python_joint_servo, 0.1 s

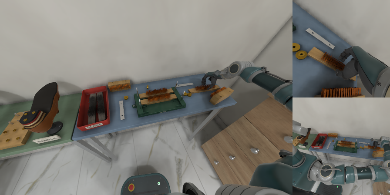R joints 94 74 -101 74 97 -46 -6, 597 -485 845, 0 0 -100, 100 8 0, 37, tips 15 21 124, 23 73 126, 7 73 125, -10 41 66, -21 39 60. Torso joints 580. Base. Camera 131 -14 1299, 66 -7 -75, -11 -99 0
arm.servo_j([1.633, 1.286, -1.771, 1.297, 1.687, -0.795, -0.106])
arm.gripper.move(0.037)
arm.move_thumb(0.015, 0.021, 0.124)
arm.move_index(0.023, 0.073, 0.126)
arm.move_middle(0.007, 0.073, 0.125)
arm.move_ring(-0.010, 0.041, 0.066)
arm.move_little(-0.021, 0.039, 0.060)
torso.move(0.580)
base.move(0.000, 0.000, 0.000)

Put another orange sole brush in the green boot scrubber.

arm.servo_j([1.627, 1.284, -1.771, 1.294, 1.688, -0.788, -0.107])
arm.move_middle(0.006, 0.073, 0.125)
arm.move_little(-0.021, 0.039, 0.059)
